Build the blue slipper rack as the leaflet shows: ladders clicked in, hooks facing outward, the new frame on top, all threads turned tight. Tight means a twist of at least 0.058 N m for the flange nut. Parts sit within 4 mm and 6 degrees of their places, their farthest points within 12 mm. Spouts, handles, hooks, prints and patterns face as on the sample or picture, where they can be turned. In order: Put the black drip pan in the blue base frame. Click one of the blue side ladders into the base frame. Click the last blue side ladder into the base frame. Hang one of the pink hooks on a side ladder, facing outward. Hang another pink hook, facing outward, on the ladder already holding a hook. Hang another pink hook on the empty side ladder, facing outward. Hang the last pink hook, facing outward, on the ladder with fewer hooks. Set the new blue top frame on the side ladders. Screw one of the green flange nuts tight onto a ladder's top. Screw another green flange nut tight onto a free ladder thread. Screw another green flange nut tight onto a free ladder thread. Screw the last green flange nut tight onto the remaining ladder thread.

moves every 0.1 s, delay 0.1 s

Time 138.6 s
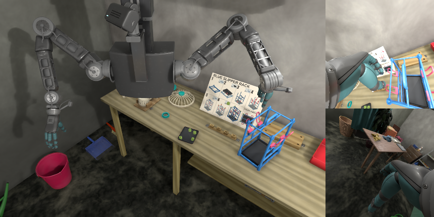C539 R350702449500600500493500400096t515488623i521606624m504606625r487607622e343582527 L620665466500600500462500407027t515474624i524432626m506433625r490460566e589588525

R500480500e500480500 L500480500e500479500
R500480500e500480500 L500480500e500480500
R500480500e500480500 L500480500e500480500
R500483500e498482499 L500482500e501480499
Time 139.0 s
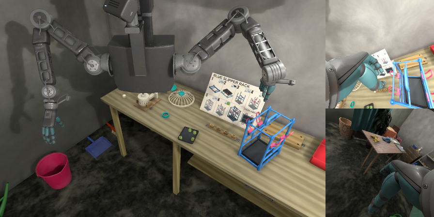C539 R350693449500600500493500400096t515488623i521606624m504606625r487607622e343573527 L620656466500600500462500407027t515474624i524432626m506433625r490460566e589579525

R500488500e494488499 L500488500e502482498
Re495495499
hold
hold
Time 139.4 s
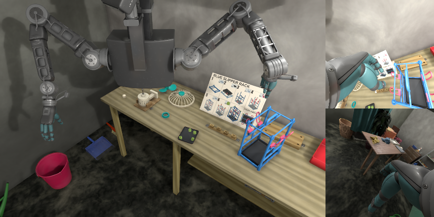C539 R350690449500600500493500400096t515488623i521606624m504606625r487607622e342570527 L620654466500600500462500407027t515474624i524432626m506433625r490460566e590574524

hold
hold
B502499502
B510493512
B522484525
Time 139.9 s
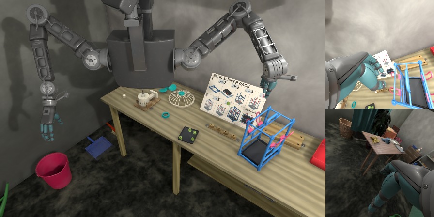C539 R350690448500600500493500400096t515488623i521606624m504606625r487607622e340570524 L620653466500600500463500407027t515474624i524432626m506433625r490460566e588574524

B532477536
B533474538
B526478531
B514488517
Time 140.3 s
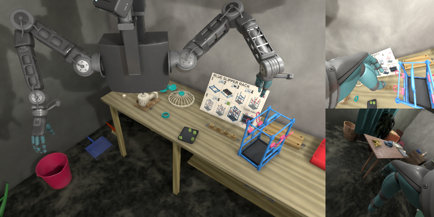C539 R346690424500600500504500400096t515488623i521606624m504606625r487607622e329570498 L613653470500600500472500404027t515474624i524432626m506433625r490460566e576574525

hold
L502499502
hold
hold
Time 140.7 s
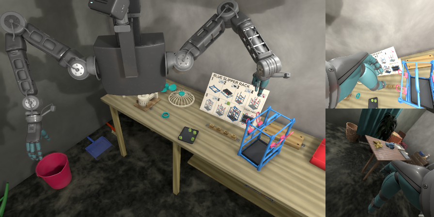C539 R346690420500600500505500400096t515488623i521606624m504606625r487607622e329570496 L612653471500600500474500403027t515474624i524432626m506433625r490460566e575574525

hold
L496500500
L491500501
L483500502
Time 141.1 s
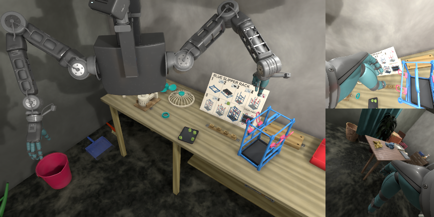C539 R346690420500600500505500400096t515488623i521606624m504606625r487607622e329570496 L611653471500600500474500403027t515474624i524432626m506433625r490460566e574574525

L475500503
L466501504
L460501506
L461500509
